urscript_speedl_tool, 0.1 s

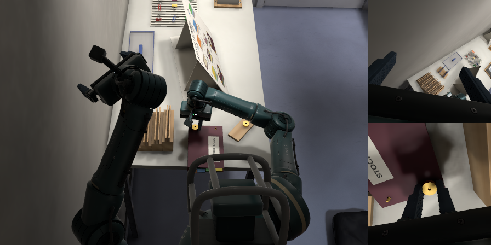R 61 1283 921, 0 100 1, -99 0 14, 24. L -166 680 633, -51 52 68, 72 -18 67, 110. Base. Camera 1331, 1 81 59, 100 -1 0

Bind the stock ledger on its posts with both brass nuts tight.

speedl(in_tool([0.000, 0.000, 0.000, 0.00, 0.00, 0.00]), a=5) # right
rq_move(158) # right
speedl(in_tool([0.000, 0.000, 0.000, 0.00, 0.00, 0.00]), a=5) # left
rq_move(0) # left
set_base([0.000, 0.000, 0.00])
